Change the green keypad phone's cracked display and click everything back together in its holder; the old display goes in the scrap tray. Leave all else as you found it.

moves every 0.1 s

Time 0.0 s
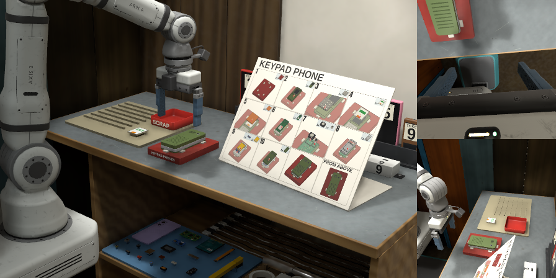C520 R477623631500600500579500438110e404532585

R500500500500500500460
R500500504500500500460
R500500511500500500460
R500500522500500500462
R501500534
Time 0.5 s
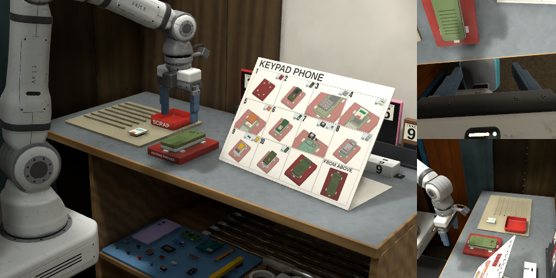C520 R477623638500600500579500438083e406532587

R501501544
R501502552
R501508554
R501517551
R501527540
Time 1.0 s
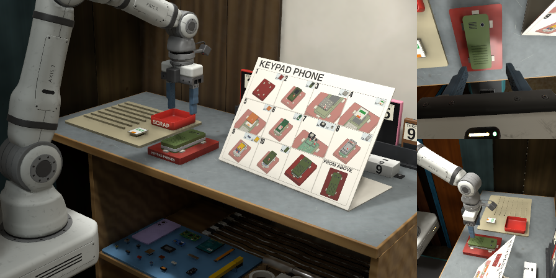C520 R477628665500600500579500438068e417536601

R500534526
R500532513
R500524505
R500513501
hold
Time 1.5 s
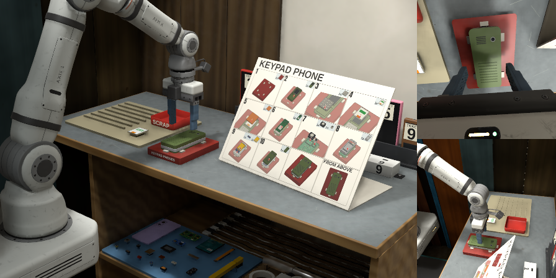C520 R477641670500600500579500438068e423539610

hold
hold
R500500500
R500502500
R501509499
R501515499
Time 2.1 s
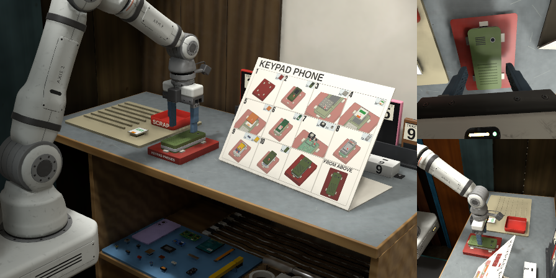C520 R478643670500600500579500438068e423539610

R501517499
R500515500
R500511500
R500506500
R500503500
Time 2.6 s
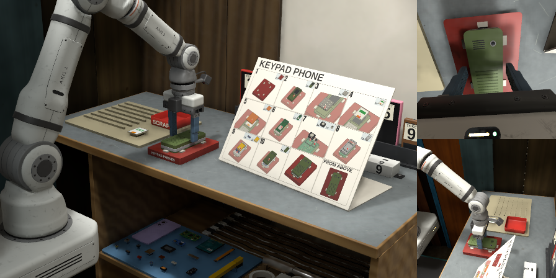C520 R478649670500600500579500438068e425541612

hold
hold
R500500500500500501481
hold
hold
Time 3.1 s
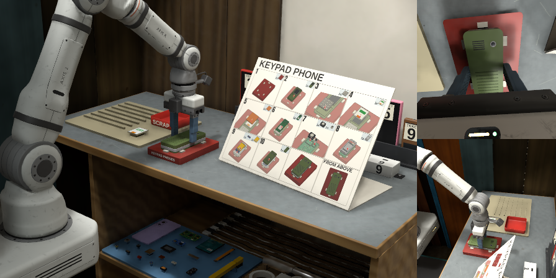C520 R478650670499600500579501438058e426541613

hold
hold
R500498499
R500496499
R500495499
R500494500
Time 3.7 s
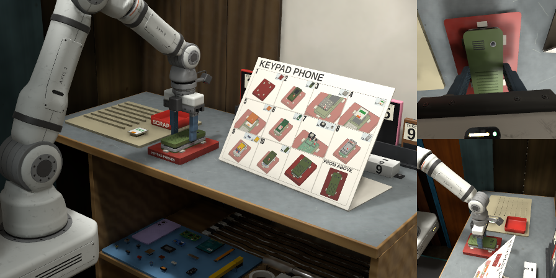C520 R478648670499600500579501438057e425541612

R500496501
R500496500
R500494499
R500493500
R500490500
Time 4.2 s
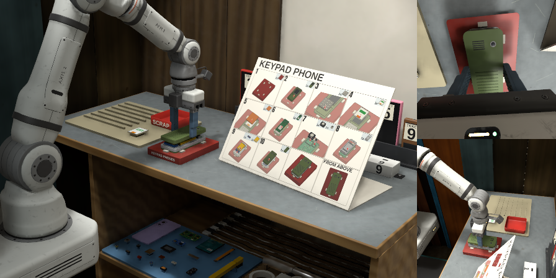C520 R478646670499600500579501438057e425540611

R500490500
R500493500
hold
hold
R499500501
R496500505
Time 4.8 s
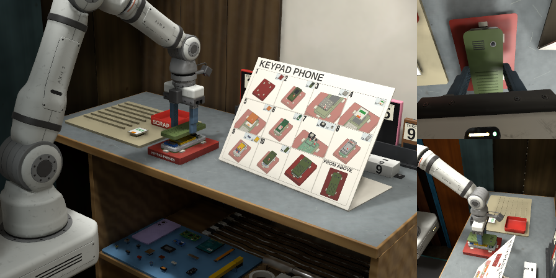C520 R478643670499600500579501438057e424540610

R492500510
R486500517
R481500525
R475500533
R471500539500500500500
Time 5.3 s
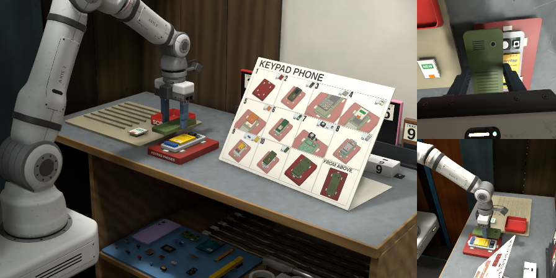C520 R469643681500600500579500438057e422541615

R469500541
R469500541
R469500541
R469500541
R469500541
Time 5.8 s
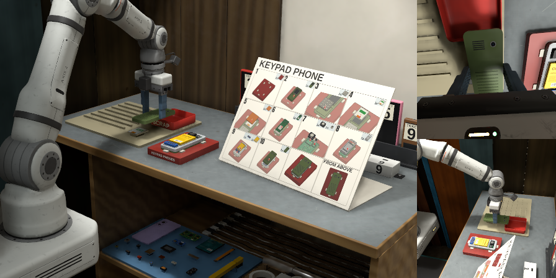C520 R453643703500600500579500438057e418546627

R469500541500501500500
R470502541
R471506539
R475511532
R481516524
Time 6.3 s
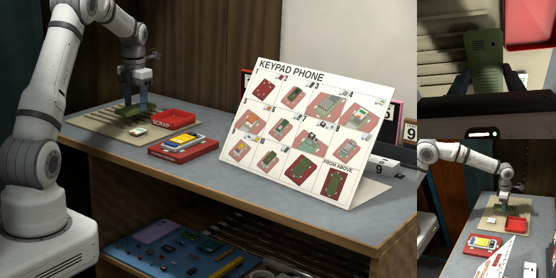C520 R437646724500600499578500438057e413554641

R490516513
R496514505
R499507501
R500502500
hold
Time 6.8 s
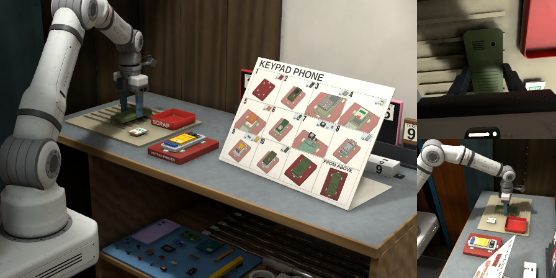C520 R434651727500600500578500438057e413557645

hold
R500504499
R500507499
R500507500
R500505500
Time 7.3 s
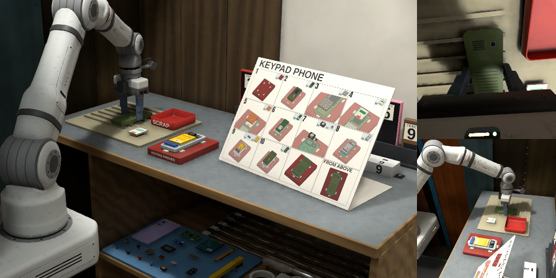C520 R434654727500600500578500438057e413557646

R500503500
R500502500500500500510
R501502500500500500509
hold
hold
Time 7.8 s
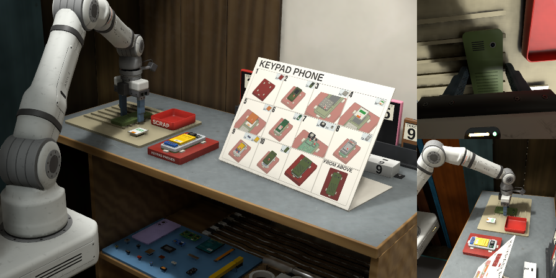C520 R434655727499600500578500438066e413558646

hold
hold
hold
R500493500
R500486499
R504477494
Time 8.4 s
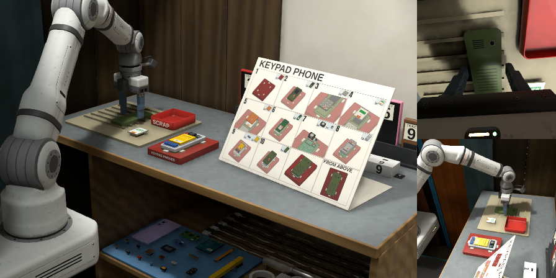C520 R434652727500600500578500438066e413557645

R510472487500500500488
R519474475
R526482464
R530490458
R531495457
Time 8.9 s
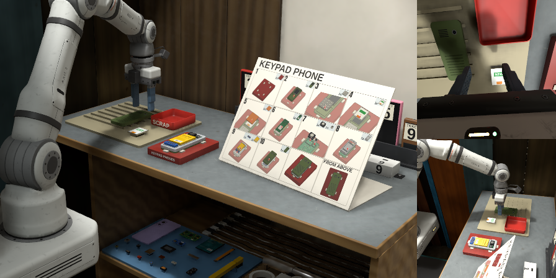C520 R447641710500600500578501438054e416548632

R531498457
R532499456
R532499456
R531500457
R531500457
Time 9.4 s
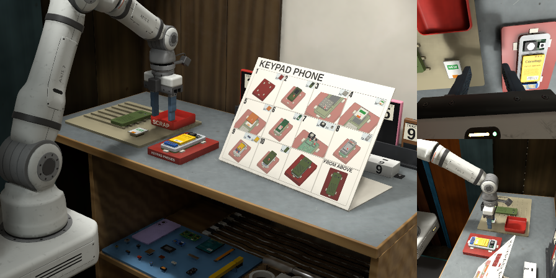C520 R464641687499600500578501438054e419542618

R531500457
R528499461500499500500
R523499468
R517500478
R511500485
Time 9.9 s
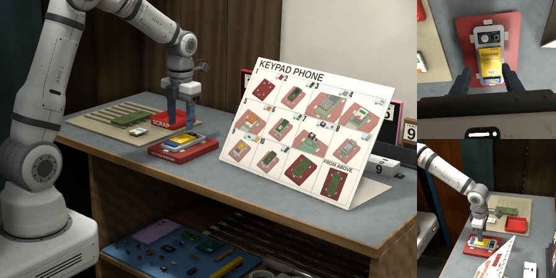C520 R476641670499600501579501438054e422539610

R505500493
hold
hold
R500500500
hold
R500504500
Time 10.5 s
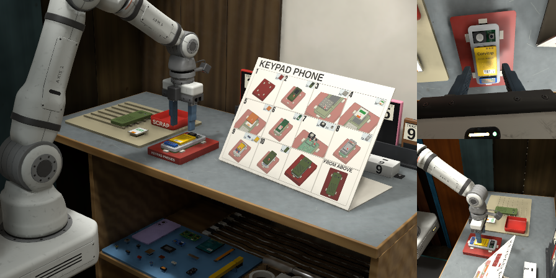C520 R477641669500600500579501438054e422539609

R499512500
R499518500
R500517500
R500513499
R500509500
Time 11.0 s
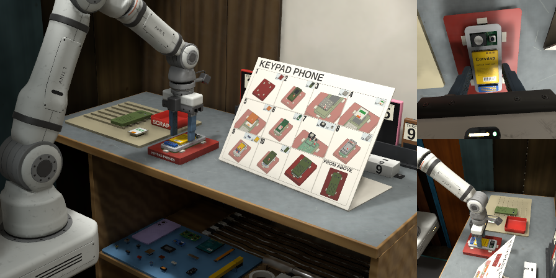C520 R477649669499600500579501438054e425540611

R500505500
R500502500
hold
R500500500500500499481
hold
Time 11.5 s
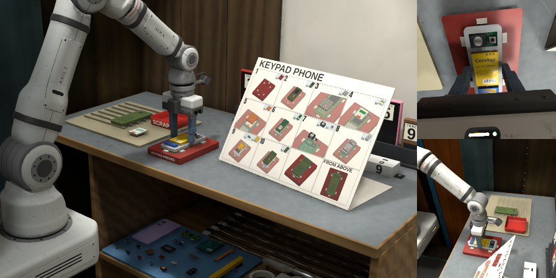C520 R477650669500600500579500438054e425541612

hold
hold
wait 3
R500499500500500500490
R500497500
R500496500
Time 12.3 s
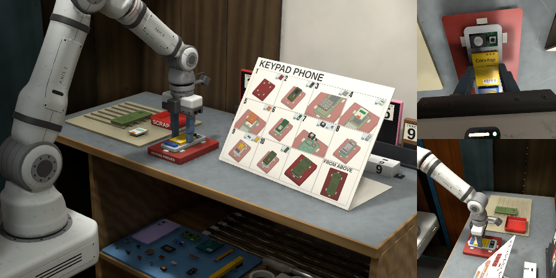C520 R477650669500600500579500438043e425541612

R499495500
R500496500
R500496500
R500494500
R500493500
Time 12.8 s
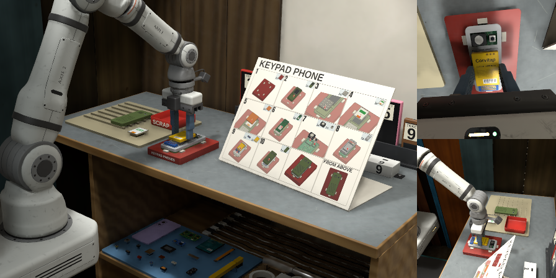C520 R477647669500600500579500438043e424540611

R500491500
R500489500
R500492500
hold
hold
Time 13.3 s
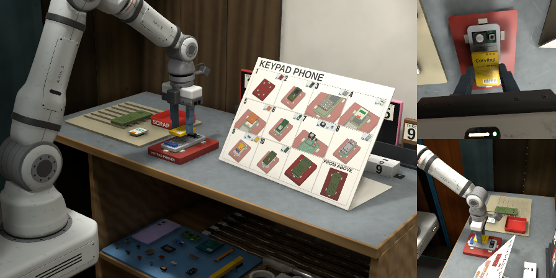C520 R477643669500600500579500438043e423539610

R495500503
R488500507
R479500512
R471499517
R463499522
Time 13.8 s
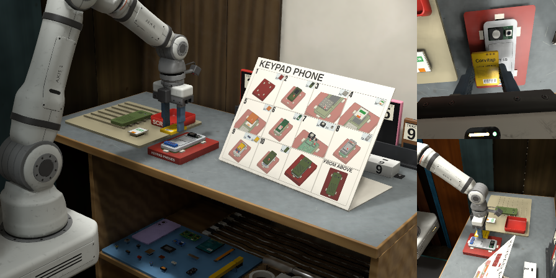C520 R471644673501600500579500438043e420539611

R458500525
R456500527
R455499527
R455500527500501501500
R455501527
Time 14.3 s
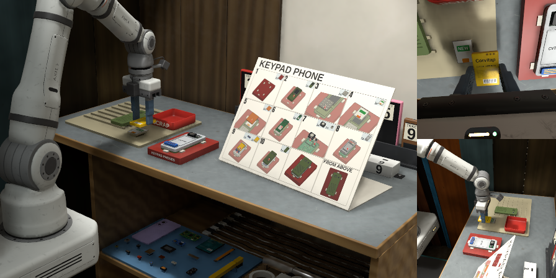C520 R448643686501600500579499438043e412539615

R455503527
R457507526
R465513521
R474519516
R485518509
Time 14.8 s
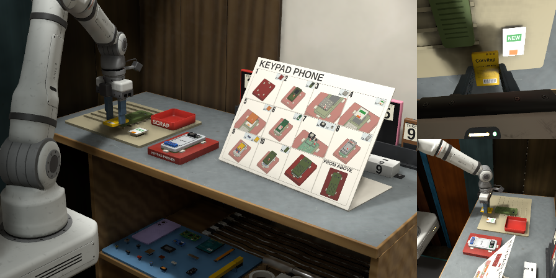C520 R426648699500600500578500438043e407542624

R494515503
R500508500
hold
hold
hold
R500503499
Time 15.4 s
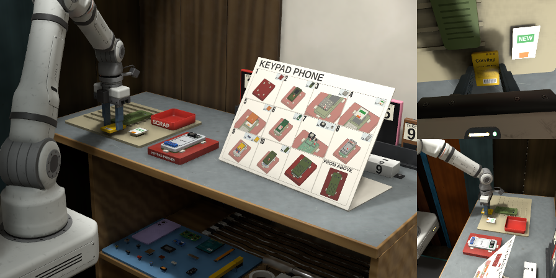C520 R423653701500600500578500438043e407543626

R500506498
R500507499
R500505500
R500503500
R500501499500501499510
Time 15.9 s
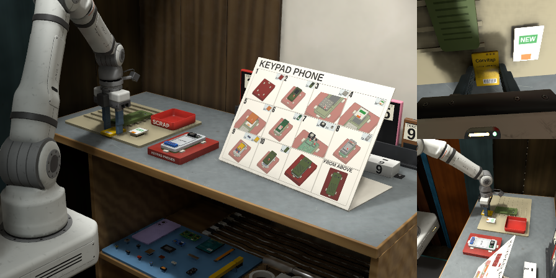C520 R423656701500600500578500438043e407544628

R500500499500501499509
R499500500500500500500
hold
hold
hold
R500493500
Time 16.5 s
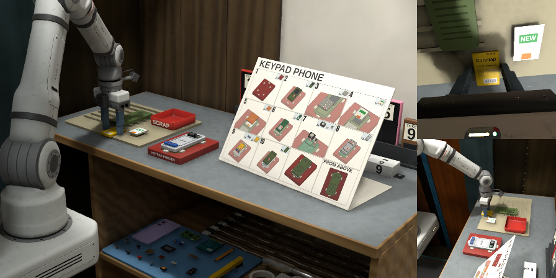C520 R423656700500600500578500437052e407544628

R501485499
R506476495
R512471490
R523473480
R533479470500499500500
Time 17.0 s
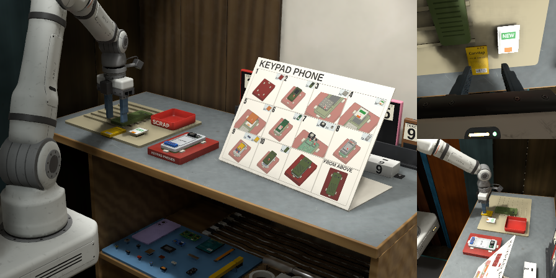C520 R427646697500600500578500437052e407540619

R539488465
R540494464
R541498464
R541499463
R541500463
